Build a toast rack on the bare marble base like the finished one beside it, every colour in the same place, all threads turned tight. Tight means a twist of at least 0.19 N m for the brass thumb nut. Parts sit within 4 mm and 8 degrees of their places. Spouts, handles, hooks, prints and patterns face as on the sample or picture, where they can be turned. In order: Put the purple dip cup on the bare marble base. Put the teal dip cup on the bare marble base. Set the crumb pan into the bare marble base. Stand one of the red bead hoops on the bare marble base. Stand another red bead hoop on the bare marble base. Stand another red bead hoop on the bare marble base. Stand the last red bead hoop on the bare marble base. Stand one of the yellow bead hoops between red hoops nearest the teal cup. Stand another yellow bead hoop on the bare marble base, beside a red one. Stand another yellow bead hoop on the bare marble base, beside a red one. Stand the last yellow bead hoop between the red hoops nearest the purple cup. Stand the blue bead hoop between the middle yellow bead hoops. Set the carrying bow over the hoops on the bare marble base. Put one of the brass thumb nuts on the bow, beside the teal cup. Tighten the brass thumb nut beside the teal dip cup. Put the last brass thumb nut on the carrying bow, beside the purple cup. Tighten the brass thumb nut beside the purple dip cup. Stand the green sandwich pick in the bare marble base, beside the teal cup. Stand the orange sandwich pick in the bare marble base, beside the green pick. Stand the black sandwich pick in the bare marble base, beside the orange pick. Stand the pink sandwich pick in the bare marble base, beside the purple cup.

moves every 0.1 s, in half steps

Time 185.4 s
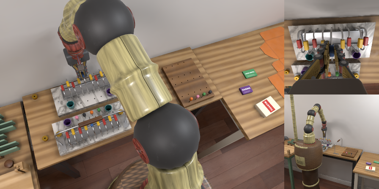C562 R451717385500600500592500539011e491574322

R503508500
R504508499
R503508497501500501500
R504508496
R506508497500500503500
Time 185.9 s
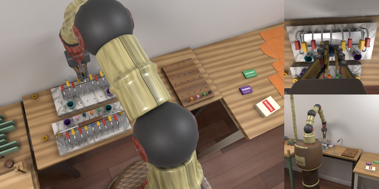C562 R451720385499600501592500539011e491575323

R506508497500500503500
R504508499
R503508497501500501510
R503504497500500500507
R503500497500500500500
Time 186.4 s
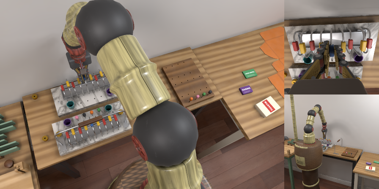C562 R452723385498600500592501539011e491577324

hold
hold
hold
hold
hold
R501480499
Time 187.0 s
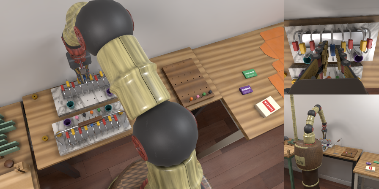C562 R452723385498600500592501539018e491577324

R504462499
R518448500
R540446499497500500520
R569448505492500497500
R593454508488500495500
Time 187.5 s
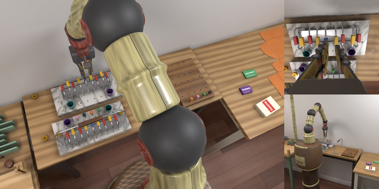C562 R459712386499600499592502539018e497569321

R607462509483502493500
R610464509481502490500
R613468506479500489500
R613472506479500489500
R616474506481500490500
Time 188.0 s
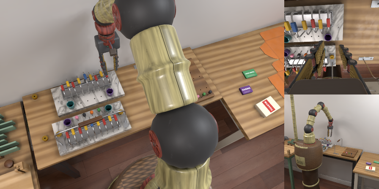C562 R486704388506598482592501538038e510566326

R616476506481500490500
R617476505479500489500
R617478508479500489500
R616480509481500490500
R613484506482500489500
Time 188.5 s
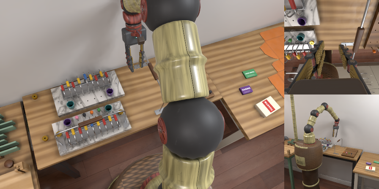C562 R516698390513593466592501538038e522569333

R600486507488500492500
R585494505492500494500
R558502502
R531510499
R511512498
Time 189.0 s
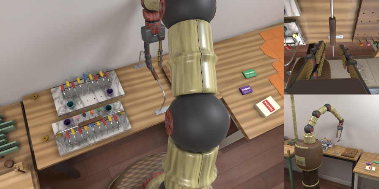C562 R535698392516590459593501538038e530572336

R501510499
R499504499
hold
hold
hold
hold
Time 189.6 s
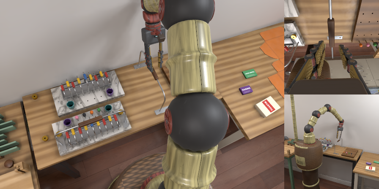C562 R535700392517590459592500538038e530573337

R497498497
R496498496
hold
hold
hold
R501510499
